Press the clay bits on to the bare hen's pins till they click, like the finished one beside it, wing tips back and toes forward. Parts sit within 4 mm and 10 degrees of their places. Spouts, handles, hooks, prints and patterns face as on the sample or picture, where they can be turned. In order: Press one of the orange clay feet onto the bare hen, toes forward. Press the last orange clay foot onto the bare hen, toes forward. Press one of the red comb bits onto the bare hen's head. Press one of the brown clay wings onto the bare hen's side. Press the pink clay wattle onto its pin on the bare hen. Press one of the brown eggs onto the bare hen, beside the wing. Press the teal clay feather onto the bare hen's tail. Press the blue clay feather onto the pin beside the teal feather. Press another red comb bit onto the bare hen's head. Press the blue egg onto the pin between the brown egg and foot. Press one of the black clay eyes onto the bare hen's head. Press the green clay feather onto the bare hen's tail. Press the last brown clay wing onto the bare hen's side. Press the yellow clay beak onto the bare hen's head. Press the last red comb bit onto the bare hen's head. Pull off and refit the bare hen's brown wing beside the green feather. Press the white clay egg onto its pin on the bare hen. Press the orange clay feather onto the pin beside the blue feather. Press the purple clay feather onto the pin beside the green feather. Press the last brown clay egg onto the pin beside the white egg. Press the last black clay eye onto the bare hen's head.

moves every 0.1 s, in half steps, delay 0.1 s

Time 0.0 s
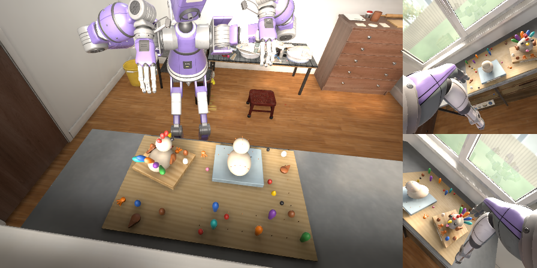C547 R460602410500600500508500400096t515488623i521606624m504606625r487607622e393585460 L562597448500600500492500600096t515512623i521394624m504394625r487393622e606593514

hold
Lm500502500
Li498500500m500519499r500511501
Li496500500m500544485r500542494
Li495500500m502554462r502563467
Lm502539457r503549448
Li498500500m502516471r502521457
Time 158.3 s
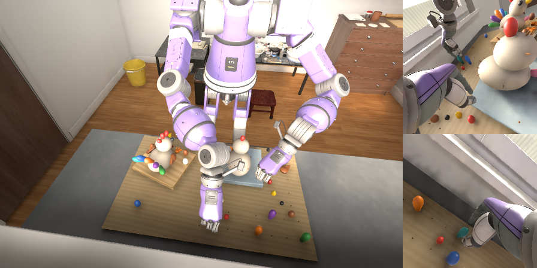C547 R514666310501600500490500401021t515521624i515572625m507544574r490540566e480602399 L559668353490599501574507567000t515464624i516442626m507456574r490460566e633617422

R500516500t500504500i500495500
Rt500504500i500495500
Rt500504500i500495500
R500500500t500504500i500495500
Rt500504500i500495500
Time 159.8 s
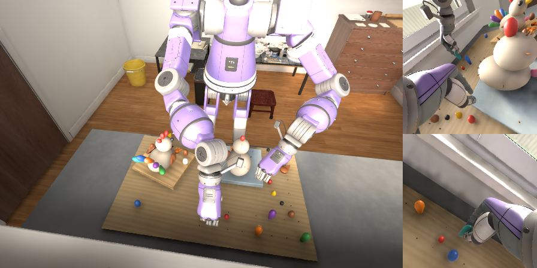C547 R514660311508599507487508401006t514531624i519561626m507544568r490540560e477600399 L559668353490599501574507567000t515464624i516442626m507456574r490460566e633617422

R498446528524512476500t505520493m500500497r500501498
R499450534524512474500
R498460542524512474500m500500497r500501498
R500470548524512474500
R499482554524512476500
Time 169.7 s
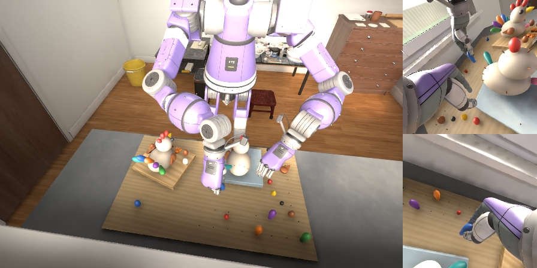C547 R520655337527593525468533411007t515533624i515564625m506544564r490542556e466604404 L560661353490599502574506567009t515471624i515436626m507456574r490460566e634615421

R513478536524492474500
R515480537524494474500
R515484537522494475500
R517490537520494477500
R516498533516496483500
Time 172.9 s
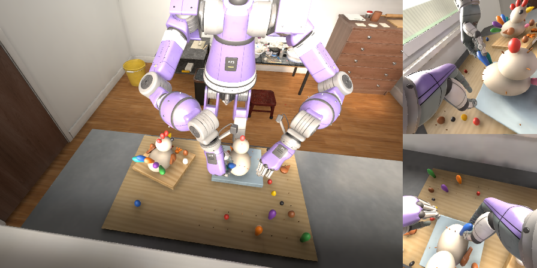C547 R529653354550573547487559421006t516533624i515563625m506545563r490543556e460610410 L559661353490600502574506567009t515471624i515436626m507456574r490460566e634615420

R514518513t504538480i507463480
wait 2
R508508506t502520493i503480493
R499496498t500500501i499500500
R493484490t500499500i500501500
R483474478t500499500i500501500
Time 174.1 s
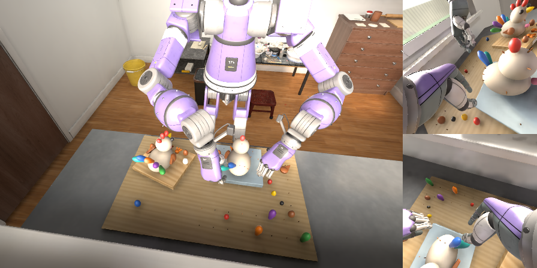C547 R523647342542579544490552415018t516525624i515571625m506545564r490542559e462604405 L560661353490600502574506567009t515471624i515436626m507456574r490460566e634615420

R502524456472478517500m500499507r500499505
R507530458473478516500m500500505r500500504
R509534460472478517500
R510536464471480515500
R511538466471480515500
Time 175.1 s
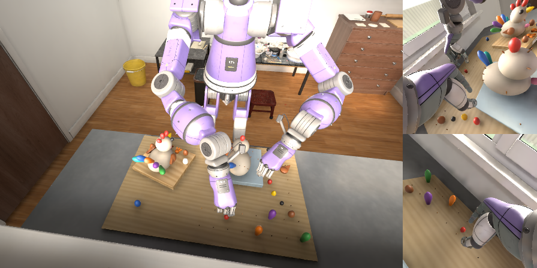C547 R525664321505599509519508402025t515519624i515574625m506543574r490540566e474605402 L560661353490600502574506567009t515471624i515436626m507456574r490460566e634615420

R504530486486490508500
R502518493493496504500
hold
hold
hold
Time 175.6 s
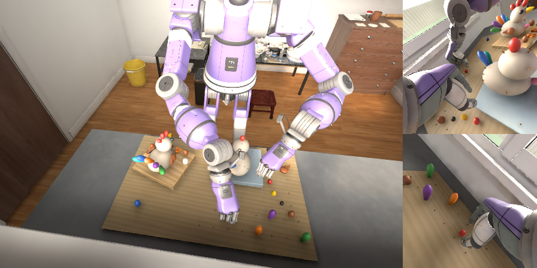C547 R525669318500600500525500403025t516519624i515574625m506543574r490540566e477607402 L560661353490599502574506567009t515471624i515436626m507456574r490460566e634615420

R500514500t500502500i500498500
R500528500t500504500i500496500
R500534500i500496500
R498530501t500504500i500496500
R498522501i500496500
R498512501t500503500i500496500
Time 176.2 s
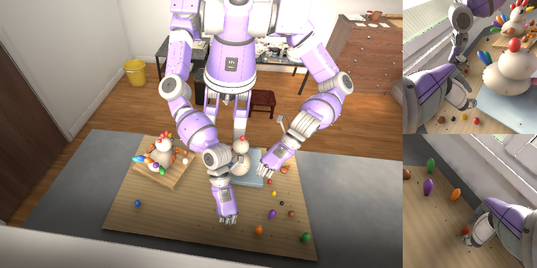C547 R525675318500600500525500403018t516523624i515570625m507543574r490540566e480608403 L560661353490599502574506567009t515471624i515436626m507456574r490460566e634615420

Rt499503500i499496500
R500502500t499503500i500495500
Rt499503500i500495500
Rt500504500i501495500
Rt500504500i500495500
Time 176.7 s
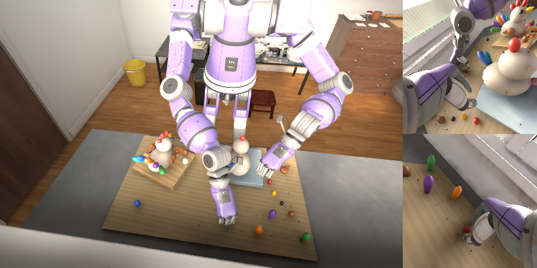C547 R525677318500600500525500403011t515528624i515563625m507543574r490540566e481609403 L560661353490599502574506567009t515471624i515436626m507456574r490460566e634615420

Rt500504500i500495500
Rt500504500i500495500
Rt500502500i500497499
Rt501507498i502492497m500500498r500500498
Rt501513496i502487495m500500497r500500497
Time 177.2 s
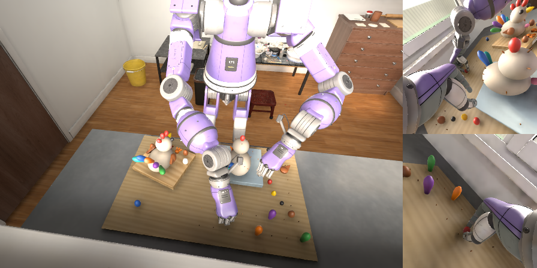C547 R525677318500600500525500403005t515531625i516559626m507543574r490540566e481609403 L560661353490599502574506567009t515471624i515436626m507456574r490460566e634615420

Rt501514495i502487495m500500497r500500497
Rt502515495i502486495m500500497r500500497
R500492500t502514496m500500497r500500497
R500484500m500500497r500500497e486490496
R501470502498498501500m500500497r500501497e478488496
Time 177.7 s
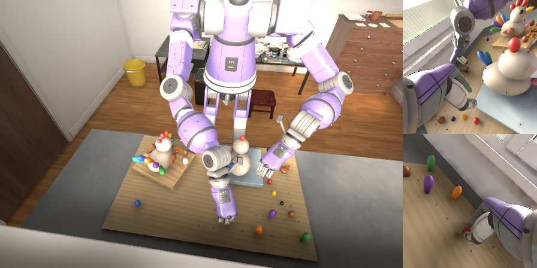C547 R525676318500600500525500403003t515532624i516558625m507544570r490540561e480609403 L560661353490599502574506567009t515471624i515436626m507456574r490460566e634615420

R502460506498496501500e470488498
R506436515495486504500m500500497r500501498
R507418525490478507500
R510402535486472510500m500500497r500501498
R510402541485470513500
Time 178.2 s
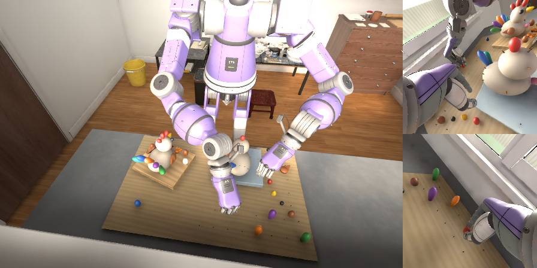C547 R526663321497600495533496406004t515532624i516558625m507544566r490542557e471605403 L560661353490599502574506567009t515471624i515436626m507456574r490460566e634615420

R512404547485470513500
R514408554485470513500m500501498r500501499e449464503
R518418568486468510500
R522432581487468512500
R526450595487468512500
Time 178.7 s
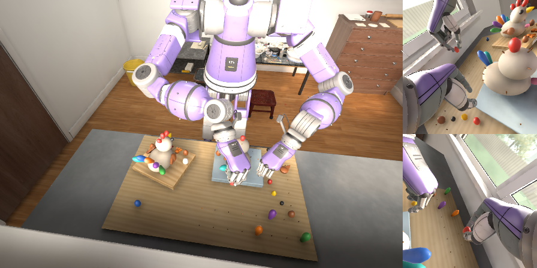C547 R529639333490597479557489419004t515532624i516558625m507545563r490543555e457598404 L560661353490599502574506567009t515471624i515436626m507456574r490460566e634615420

R527468600487470512500
R527484607485470513500e473500516
R528494609485470513500e481504514
R528500610485468513500e487508512
R527504607487470512500e495512510
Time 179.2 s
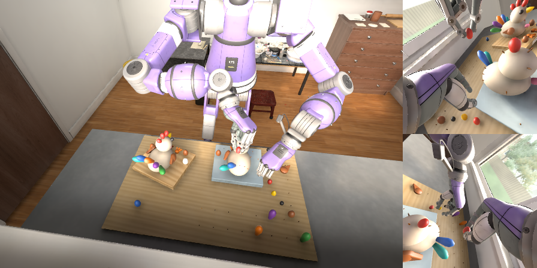C547 R536631361487591461580486441004t515532624i516558625m507545562r490543555e449598409 L560661353490599502574506567009t515471624i515436626m507456574r490460566e634615420

R529502604487470512500e504514505
R529504600487470512500e509516502
R524520582486470510500e508520506
R518536559488474510500
R505544526493484506500t503514495
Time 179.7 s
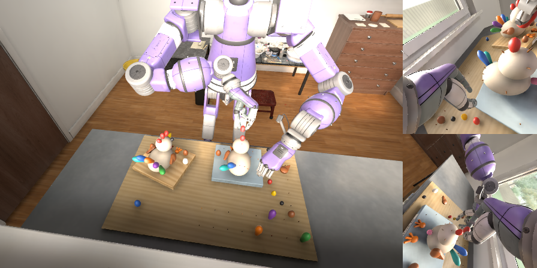C547 R542632383490585448592489464004t515532624i516558625m507545562r490543555e450601410 L560661353490599502574506567009t515471624i515436626m507456574r490460566e634615420

R499538498
R497524488500498500500
hold
hold
R500500500
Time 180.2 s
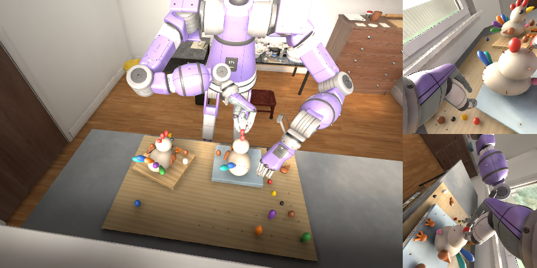C547 R543640385492583445595490471004t515532624i516558625m507545562r490543555e449604413 L560661353490599502574506567009t515471624i515436626m507456574r490460566e634615420

hold
R501502498496500501500
R503504497494500502500
R503504497
R501504498
R499504498
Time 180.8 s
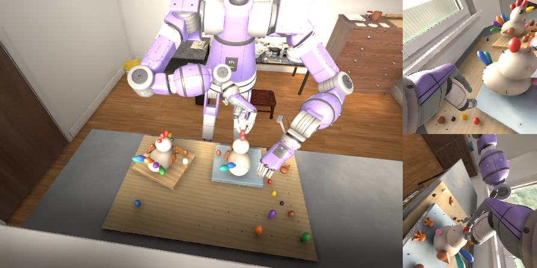C547 R544640385491582443595490471004t515532624i516558625m507545562r490543555e449605413 L560661353490599502574506567009t515471624i515436626m507456574r490460566e634615420

R499506496
R499506496
R499506496
hold
hold
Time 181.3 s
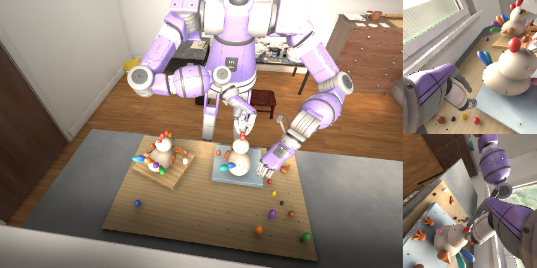C547 R543642384492582443595490471004t515532624i516558625m507545562r490543555e449605413 L560661353490599502574506567009t515471624i515436626m507456574r490460566e634615420

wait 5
R499500498t503522492i504478491m500500501r500500501
R499502496t504531486i506470484
R498506494t504532486i506469484
R500510494
R500514492t505532486
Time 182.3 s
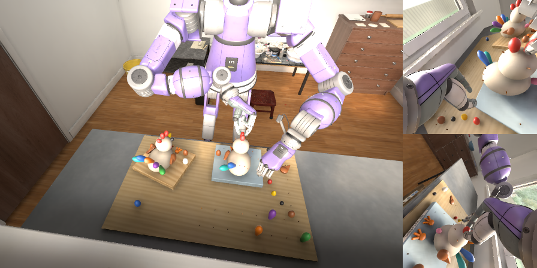C547 R543642383492582443595490472003t515533624i516557625m507545563r490543556e449605414 L560661353490599502574506567009t515471624i515436626m507456574r490460566e634615420

R497518488
R496520487
R495522485t504532486i506469483m500500499r500500499
hold
hold
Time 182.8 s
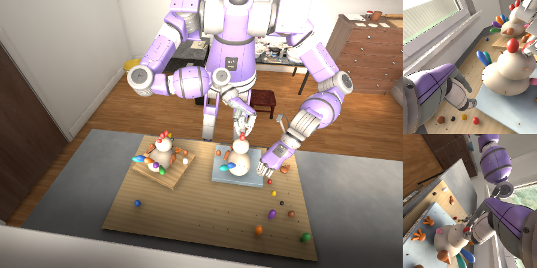C547 R543642383492581442595489472003t514532624i516556625m507545563r490543556e449606414 L559661353490600502574506567009t515471624i515436626m507456574r490460566e634615421

hold
R498508492t503517494i503484493
R498496501t501500500i500500501
R493482506501502502500t501499500i500501500e498488492
R485468506502504499500t500499500i499501500e490480495
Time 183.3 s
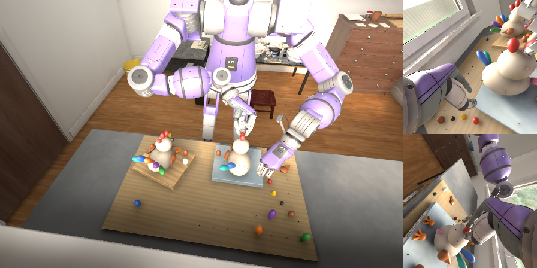C547 R543642384492582443595490472005t514531624i517557626m507545562r490543555e449606414 L560661353490599502574506567009t515471624i515436626m507456574r490460566e634615420

R460460493505514494500t500498500i500501499e468472505
R433460472508524491500t500496500i499505499m500500502r500499502
R416468454511530488500t500491500i499511500m500500504r500499505
R407476446511532488500t500487500i499515500m500497506r500499506
R406486444511532488500i500513501m499499507r500499505
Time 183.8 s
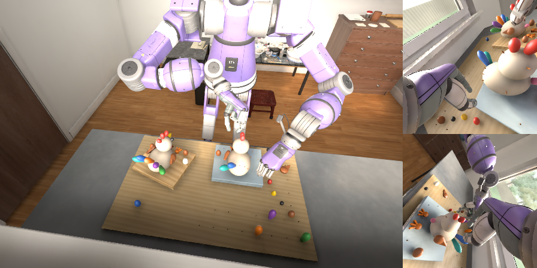C547 R531634379488585449589487457012t514527624i515564625m507545564r490542558e440599417 L560661353490599502574506567009t515471624i515436626m507456574r490460566e634615420

R406490442511532488500i500508500m499500506r500499505
R403494441511534488500t501498501m500501505r500499504e452466541
R403496441511534488500m500500503r500499503e459466539
R406498442511532488500e466472535
R403498441511534486500e472476531
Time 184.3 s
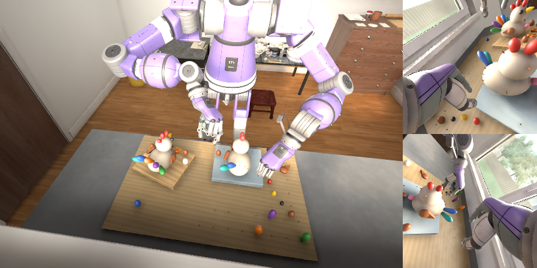C547 R507631365484591462572484432029t515516625i515577625m506544573r490541565e426591428 L560661353490599502574506567009t515471624i515436626m507456574r490460566e634615420

R404502443511532488500
R404504443509532489500
R403510441511534488500
R406518444511532488500
R406528444511532488500
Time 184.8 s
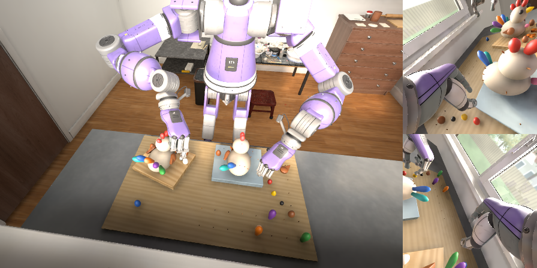C547 R482632351486596476547485413029t515516625i515577625m506543574r490540566e421586434 L560661353490599502574506567009t515471624i515436626m507456574r490460566e634615420

R411538447509532489500
R416552450511534488500
R421564452511534488500e515514481
R431578458511534488500
R441586463509532489500
